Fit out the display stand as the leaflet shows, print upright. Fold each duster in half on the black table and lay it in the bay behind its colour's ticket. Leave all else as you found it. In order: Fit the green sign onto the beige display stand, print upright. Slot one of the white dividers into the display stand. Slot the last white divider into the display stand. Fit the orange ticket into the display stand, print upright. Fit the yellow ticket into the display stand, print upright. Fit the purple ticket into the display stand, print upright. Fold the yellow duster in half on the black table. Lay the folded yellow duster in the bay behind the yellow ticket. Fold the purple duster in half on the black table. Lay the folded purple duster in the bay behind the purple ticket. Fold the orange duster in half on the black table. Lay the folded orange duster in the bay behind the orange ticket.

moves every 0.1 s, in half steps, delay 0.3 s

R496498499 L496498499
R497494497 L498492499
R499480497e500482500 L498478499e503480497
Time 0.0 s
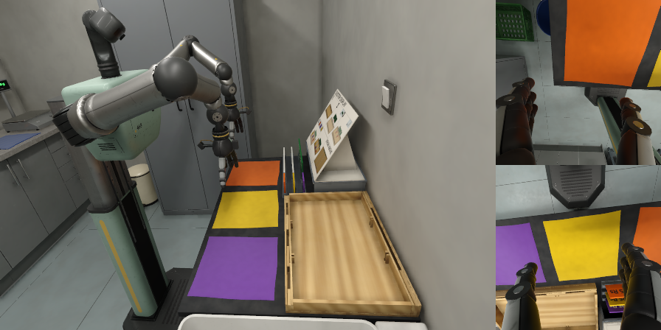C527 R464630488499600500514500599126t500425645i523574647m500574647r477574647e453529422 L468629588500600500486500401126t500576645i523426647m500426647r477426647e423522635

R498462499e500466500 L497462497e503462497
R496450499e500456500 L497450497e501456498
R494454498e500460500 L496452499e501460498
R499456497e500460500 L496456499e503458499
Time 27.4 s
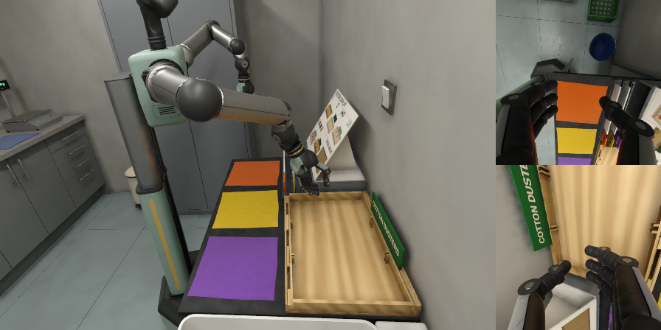C527 R542636463546588494412547509022t500480645i523519646m500519646r477519646e469539413 L487606616500600500599500489065t500542645i523460647m500460647r477460647e448508673

R452512597501500515500
R461512601502500513500
R468512605502500513500e585500593
R478512607502500513500e578502601
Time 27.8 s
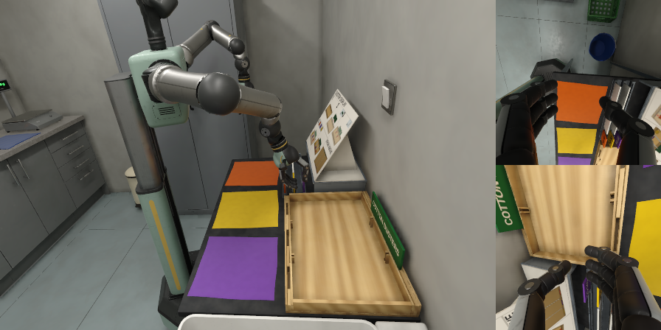C527 R528640482536593496407536510022t500480645i523519646m500519646r477519646e484539424 L487606616500600500599500489065t500542645i523460647m500460647r477460647e448508673

R487510606502500511500e565504602
R491510607502500511500e557508606 Le503498497
R493508608502500511500
R493510608502500511500
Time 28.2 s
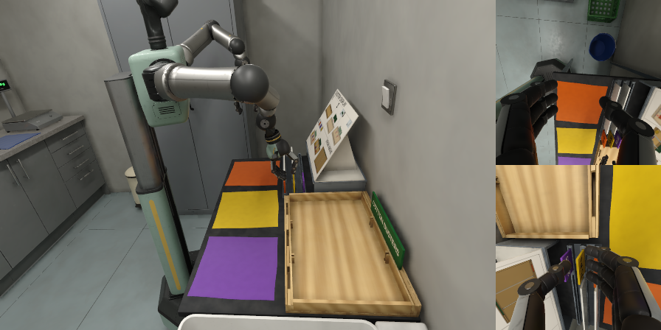C527 R522643505527596497404527510022t500480645i523519646m500519646r477519646e500540445 L487606617500600500599500489065t500542645i523460647m500460647r477460647e448508673

R493512602500500511500
R496506588501500509500
R494504564502500507500
R495502543
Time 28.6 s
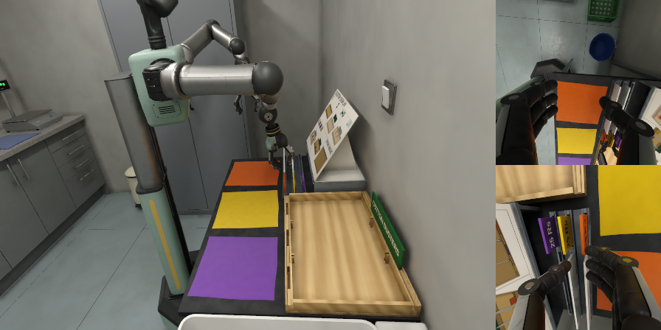C527 R521645529519598497402519511022t500480645i523519646m500519646r477519646e509543468 L487606617500600500599500489065t500542645i523460647m500460647r477460647e448507673

R496502522502500501500
R499500508502500501500
hold
hold
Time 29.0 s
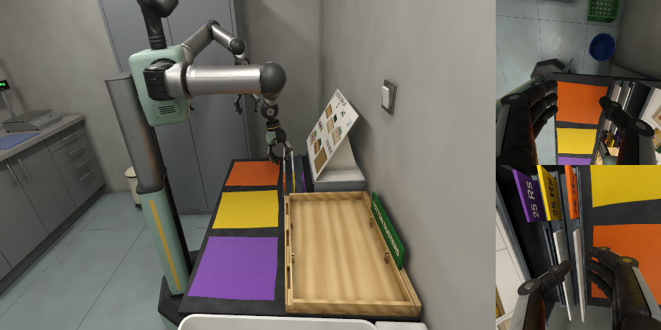C527 R520647542515599498402515511022t500480645i523519646m500519646r477519646e510545477 L487606617500600500599500489065t500542645i523460647m500460647r477460647e448507673

hold
hold
hold
hold
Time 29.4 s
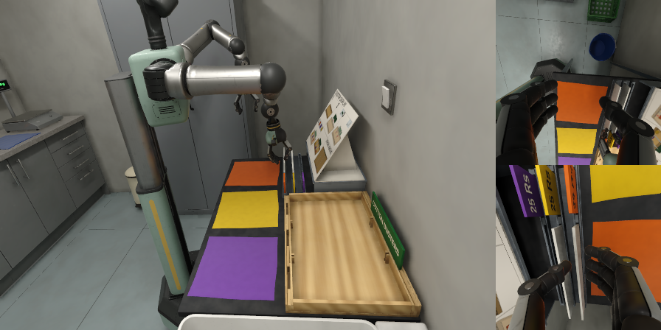C527 R521647543514599498402514511022t500480645i523519646m500519646r477519646e510545478 L487606617500600500599500489065t500542645i523460647m500460647r477460647e448507673

hold
R499500496
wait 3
R500502513500504500500
R504506531500508500500
R508512554500512500500e503508561
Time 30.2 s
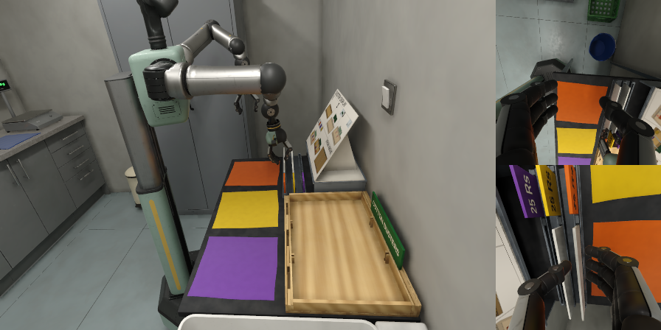C527 R521647542514599498402514511022t500480645i523519646m500519646r477519646e510545477 L487606617500600500599500489065t500542645i523460647m500460647r477460647e448507673

R511516570500516500500
R511518576500518500500
R510520567500516500500
R509528546500510500500
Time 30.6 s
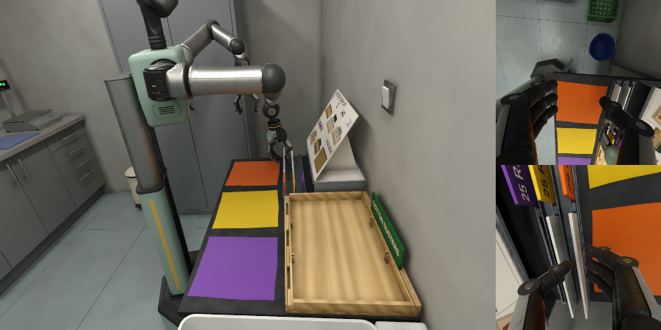C527 R523650553514599497403514520022t500480645i523519646m500519646r477519646e511547489 L487606617500600500599500489065t500542645i523460647m500460647r477460647e448507673

R508534520501506498500
R505534504
R503526497
R501516496
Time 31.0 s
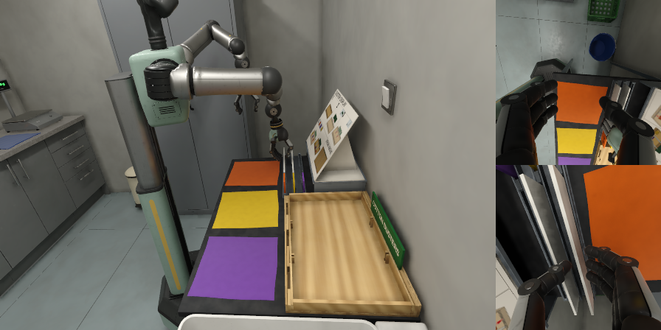C527 R525656564513599495405514528022t500480645i523519646m500519646r477519646e509552502 L487606617500600500599500489065t500542645i523460647m500460647r477460647e448507673

hold
hold
hold
Rt500502500i500499500
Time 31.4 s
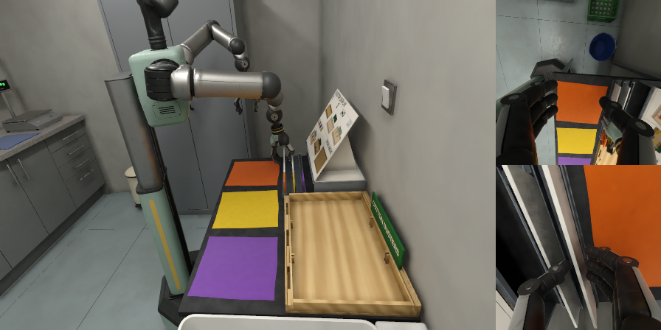C527 R526660564514599495405514528022t500480645i523519646m500519646r477519646e509555503 L487606617500600500599500489065t500542645i523460647m500460647r477460647e448507673

Rt500505500i500495500m500496500r500496500
hold
Rt500505500i500495500m500496500
Rt500505500i500495500m500496500r500496500
Rt500505500i500495500m500496500
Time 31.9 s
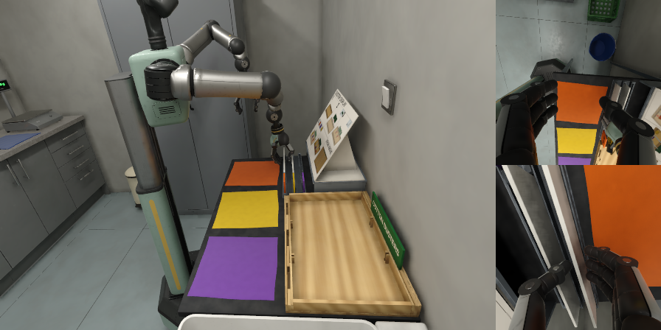C527 R526660564514599495405514528017t500482645i523516647m500517646r477517646e509555502 L487606617500600500599500489065t500542645i523460647m500460647r477460647e448507673

Rt500505500i500495500m500496500r500496500
Rt500499500i500495500m500496500r500501500
Rt500499500i500495500m500496500
Ri500495500m500496501
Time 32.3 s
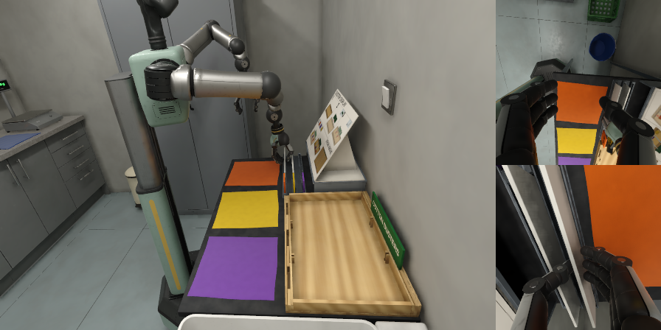C527 R526660564514599495405514528008t500487645i523511647m500512646r477514646e509555502 L487606617500600500599500489065t500542645i523460647m500460647r477460647e448507673

Ri500497500m500495500
Rt500507498i500498499m500498499r500497500
Rt500513494i500496497m500496497r500494498
Rt500517492i500494496m500494496r500492497
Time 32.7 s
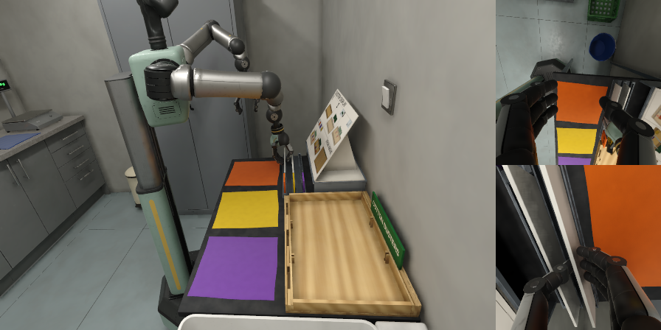C527 R526660564514599496405514528005t500486645i523505647m500509647r477515646e509555502 L487606617500600500599500489065t500542645i523460647m500460647r477460647e448507673

Ri500493496m500492496
Ri500492497
R499494497t500514494r500492497
R499478497
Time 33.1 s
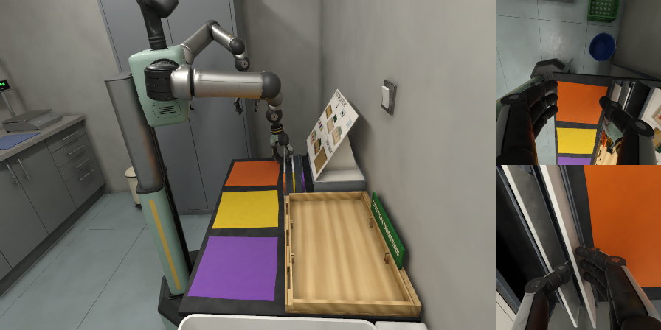C527 R526660564514599496405514528002t500489644i523505646m500509646r477513646e509555502 L487606617500600500599500489065t500542645i523460647m500460647r477460647e448507673

R499460497
R494442498
R492428497e506444494
R489410496e506410500
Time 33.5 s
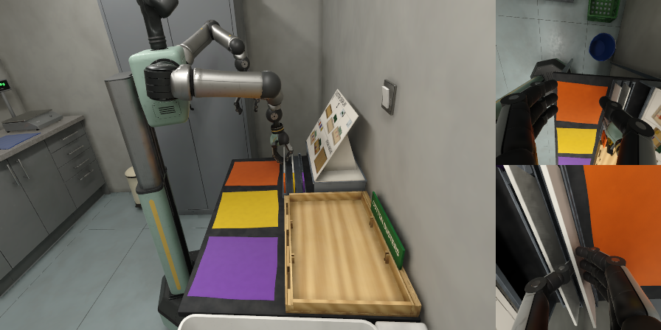C527 R526657564514599496405514528002t500489644i523505646m500509646r477513646e509552502 L487606617500600500599500489065t500542645i523460647m500460647r477460647e448507673

R485404484499502502500e502396488
R476432449501510503500e501418462
R470468413501518503500e503452429
R471492394503520503500e501484409
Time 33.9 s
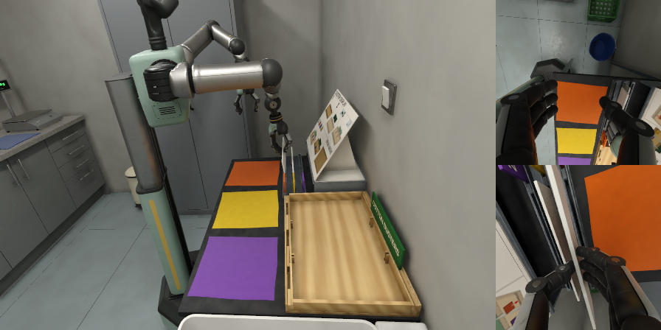C527 R525640564514599496405515528001t500490644i523505647m500509646r477513646e510535500 L487606617500600500599500489065t500542645i523460647m500460647r477460647e448507673

R473500388503522503500e497498397
R472502390503522503500e490502398
R473502394501522503500e484500403
R476502391501522503500
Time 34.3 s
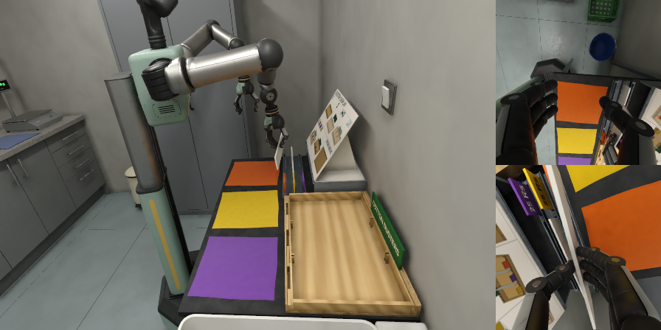C527 R519634545512599496409513541001t500490644i523505647m500509646r477513646e510529480 L487606617500600500599500489065t500542645i523460647m500460647r477460647e448507673

R482502391501524503500
R489504390501526503500
R497504386503528503500
R502504388503530503500e443504398
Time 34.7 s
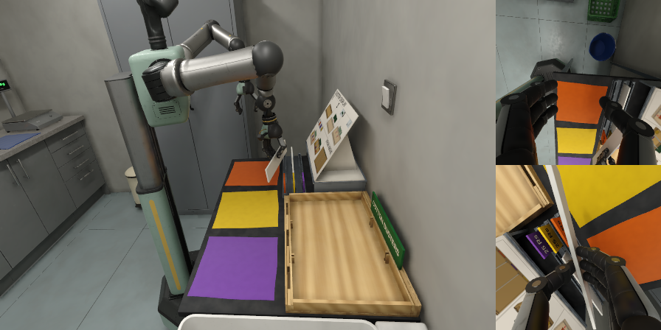C527 R514635522509599496417510555001t500490644i523505647m500509646r477513646e505529457 L487606617500600500599500489065t500542645i523460647m500460647r477460647e448507673

R506504389503532503500e438508407
R510504391501530503500e435516415
R511504389501530503500
R511504389503532503500t500512494i500491495m500491496
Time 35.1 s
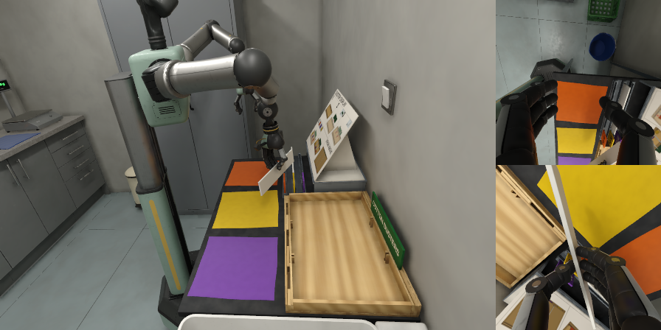C527 R513636498506600496431507572001t500490644i523505647m500509646r477513646e492531434 L487606616500600500599500489065t500542645i523460647m500460647r477460647e448507673

R513506390503532503500
R517506394502532501500
R522506393501534503500
R529508396503534503500
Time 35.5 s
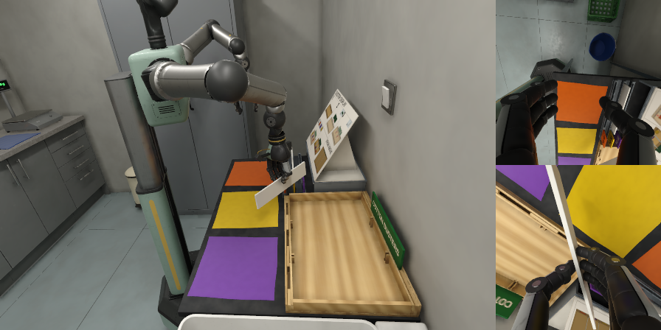C527 R516637474503600497450504586001t500490644i523505646m500509646r477513646e476535418 L487606616500600500599500489065t500542645i523460647m500460647r477460647e448507673

R539510399503532503500
R549512407501532503500
R556514412502532501500e516496510
R560514411502532501500
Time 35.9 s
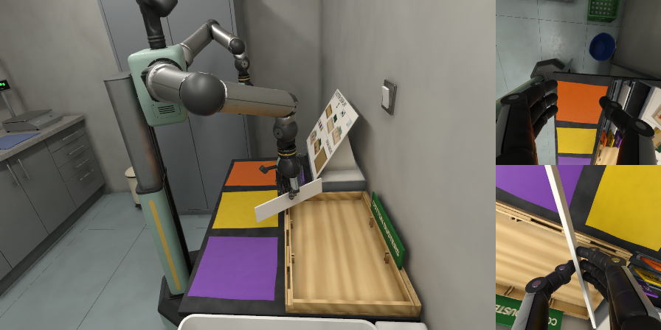C527 R522640450500600499473501596001t500490644i523505646m500509646r477513646e467538412 L487606616500600500599500489065t500542645i523460647m500460647r477460647e448507673

R561512414502532501500
R559514415501532503500
R556512422501528503500
R546508438502524501500
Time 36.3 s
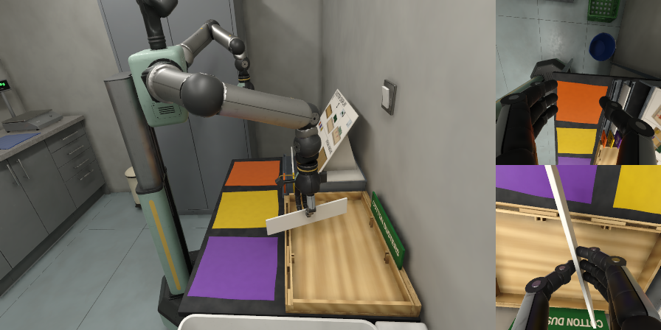C527 R534643430498600502497498600001t500490644i523505646m500509646r477513646e472538415 L487606616500600500599500489065t500542645i523460647m500460647r477460647e448507673

R530506458500518500500
R517502472500510500500
R507498486500504500500
R502496494499502497500
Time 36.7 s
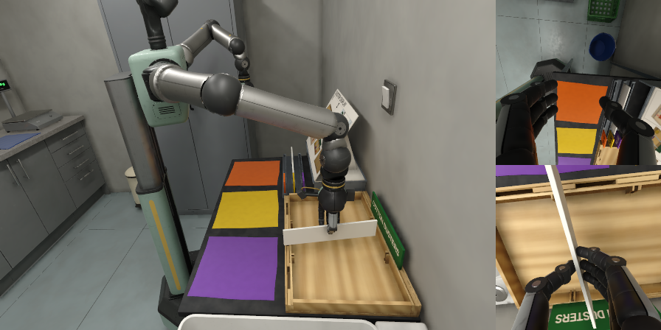C527 R545646415497600504517496598001t500490644i523505646m500509646r477513646e481541422 L487606616500600500599500489065t500542645i523460647m500460647r477460647e448507673

R497498501
hold
hold
hold
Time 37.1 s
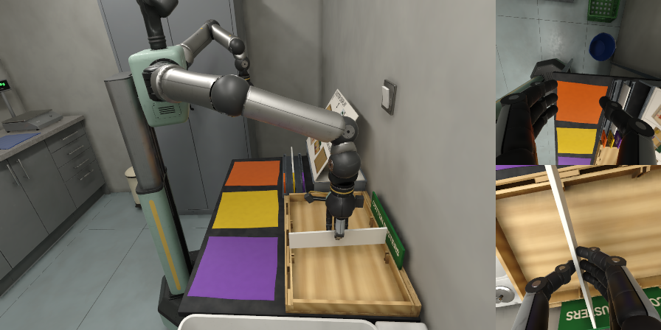C527 R547647412497600504520496598001t500490644i523505646m500509646r477513646e483542423 L487606616500600500599500489065t500542645i523460647m500460647r477460647e448507673

hold
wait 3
R496496505
hold
Rt500511495i500492496m500490495r500492497
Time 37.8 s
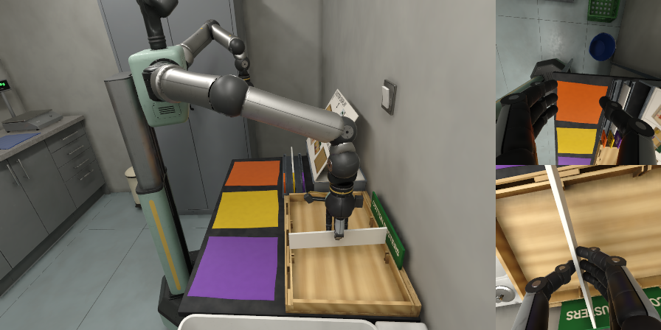C527 R547647412498600504520496598001t500490644i523505646m500509646r477513646e483542423 L487606616500600500599500489065t500542645i523460647m500460647r477460647e448507673

hold
hold
R499496497499506504500
R501498492495510507500
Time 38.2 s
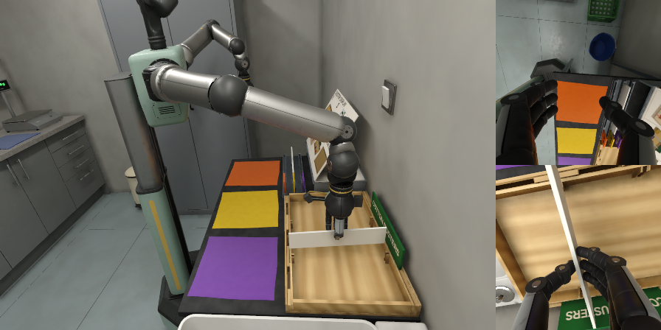C527 R547647412498600504520496598001t500490644i523505646m500509646r477512646e482542423 L487606616500600500599500489065t500542645i523460647m500460647r477460647e448507673

R501500492493508508500
R501500492494506506500
R501500492497504503500
R498502493499502504500
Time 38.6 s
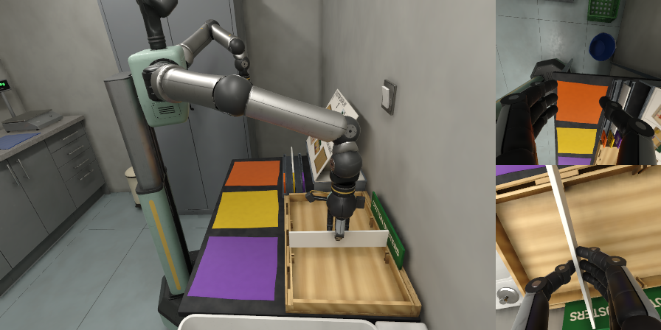C527 R548647411494600502525500597001t500490644i523505646m500509646r477512646e486543427 L487606616500600500599500489065t500542645i523460647m500460647r477460647e448507673

R497508497
R497512501499500502500
R497512501
R499510502
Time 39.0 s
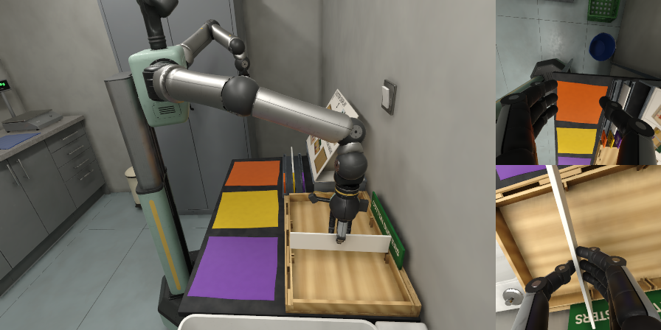C527 R548648409491600500527502596001t500490644i523505646m500509646r477512646e490545431 L487606616500600500599500489065t500542645i523460647m500460647r477460647e448507673

R501506503
R504500501
R504500501
R502500501501500498500
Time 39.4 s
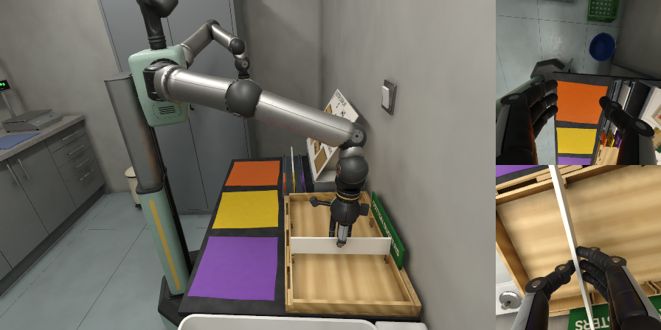C527 R549651409491600500527502596001t500490644i523505646m500508646r477512645e491547433 L487606616500600500599500489065t500542645i523460647m500460647r477460647e448507673

R497502501
R495504502499500496500
R495506502
R493506502499500497500
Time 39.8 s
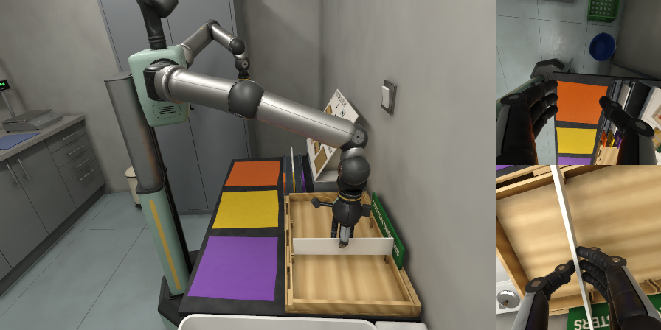C527 R550652409492600501527502596001t500490644i523505646m500508646r477511645e492548434 L487606616500600500599500489065t500542645i523460647m500460647r477460647e448507673

R495510502
R495514502
R495516502
R495516502
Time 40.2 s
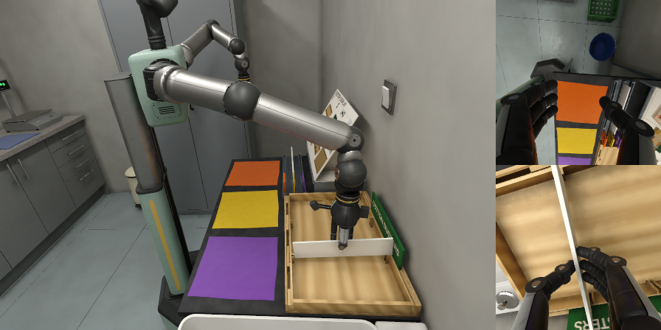C527 R550654409494600500527502596001t500490644i523505646m500508646r477511645e490548431 L487606616500600500599500489065t500542645i523460647m500460647r477460647e448507673

R495520502
R494524500
R494524500t500515494i500493498m500494499r500495499
hold
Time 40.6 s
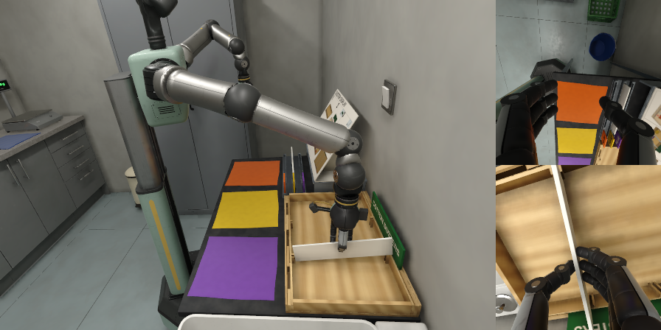C527 R550656409495600500527502596001t500489644i523504645m500507645r477511645e490550432 L486606617500600500599500489065t500542645i523460647m500460647r477460647e448507673

hold
hold
R494500500
R494486500501500503500
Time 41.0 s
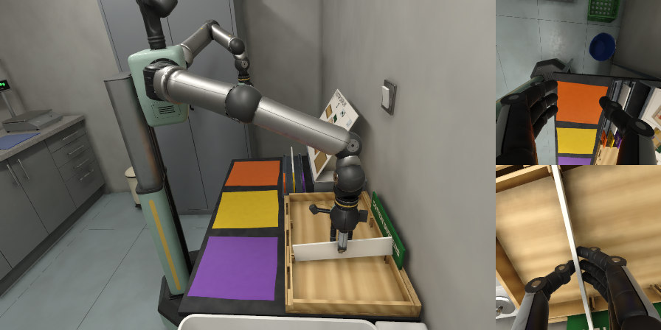C527 R550657409494600500527502596001t500490644i523506646m500509646r477511646e491551433 L487606617500600500599500489065t500542645i523460647m500460647r477460647e448507673

R491478501503500510500
R487472502507498515500
R484478503508498518500
R490476505505496515500i500489494m500491496
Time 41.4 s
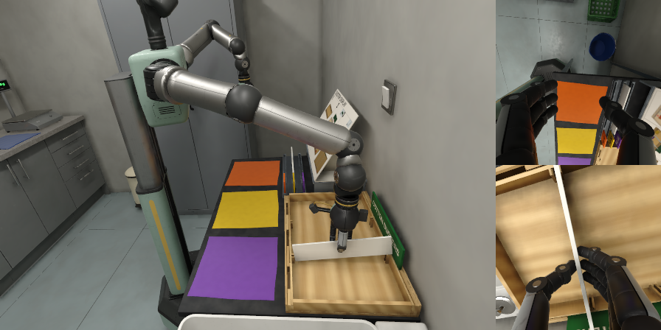C527 R549655409491600501527502596001t500491644i523507647m500509647r477512646e492550434 L487606616500600500599500489065t500542645i523460647m500460647r477460647e448507673

R494478511503496510500e522530551
R493484508502498505500e509518527
R492494505501498503500
hold
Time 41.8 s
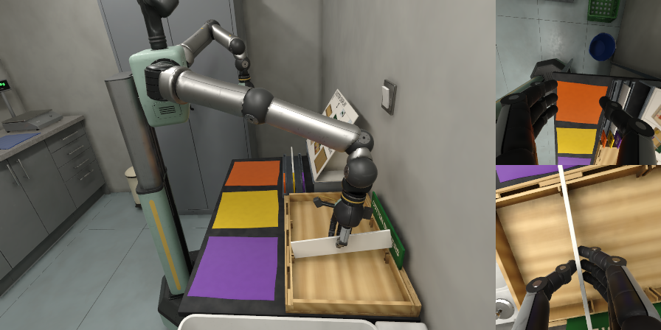C527 R548651409481598505525499597001t500491644i523506647m500509646r477512646e499557447 L487606617500600500599500489065t500542645i523460647m500460647r477460647e448507673

hold
hold
hold
hold
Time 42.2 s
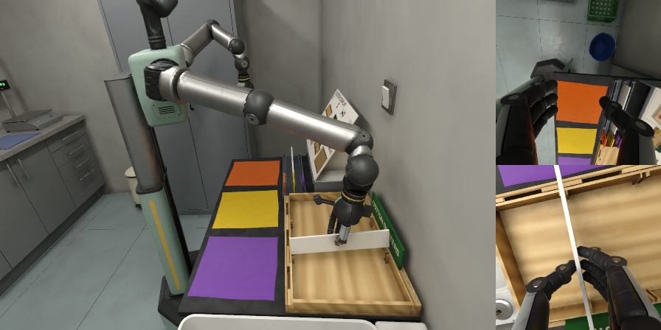C527 R548650410480598506524499597001t500491644i523506646m500509646r477512646e500558449 L487606616500600500599500489065t500542645i523460647m500460647r477460647e448507673

hold
hold
hold
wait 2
R494492500502500494500e495490485
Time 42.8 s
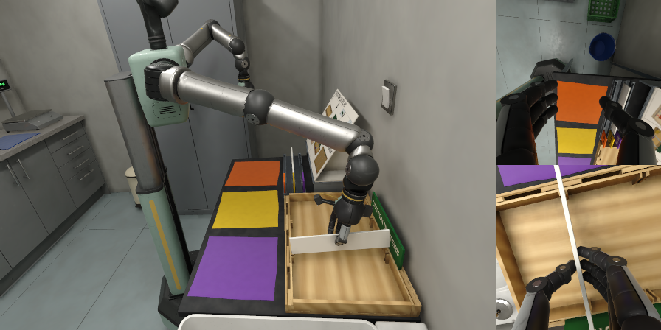C527 R548650410480598506524499597001t500491644i523506646m500509646r477512646e500558449 L487606616500600500599500489065t500542645i523460647m500460647r477460647e448507673

R492488497505500491500e489480472
R492490497505500491500e487482472
R493498502504500495500t500513494i500491496r500493497e492488482
R495504502e498498495
R495506502e503506503
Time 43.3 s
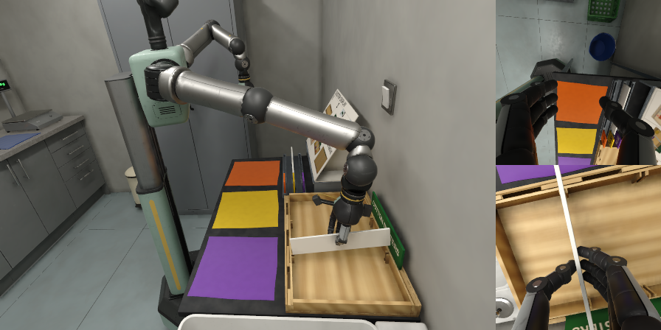C527 R548649409484598508524495597001t500491644i523506646m500509646r477512646e498554444 L487606616500600500599500489065t500542645i523460647m500460647r477460647e448507673

R496506505e502510507
R497504503e499510508
R495502502
hold
